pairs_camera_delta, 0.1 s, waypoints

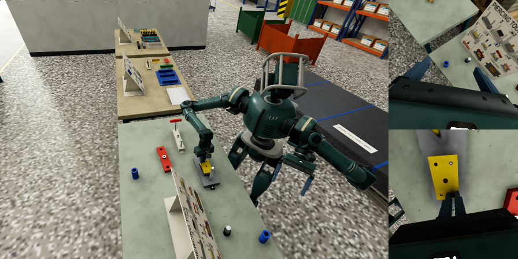R 51 190 1247, -7 76 64, -89 24 -38, 8. L 379 225 823, -41 91 5, -84 -40 38, 104. Base. Camera 1024, 6 -76 -65

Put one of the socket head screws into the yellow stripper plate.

R: position x=+0 y=+1 z=+0 rotation rx=-1.6 ry=+20.2 rz=+17.2 grip=-8 | L: position x=+0 y=+0 z=+0 | base forward=+0 left=+0 turn_left=+0.0
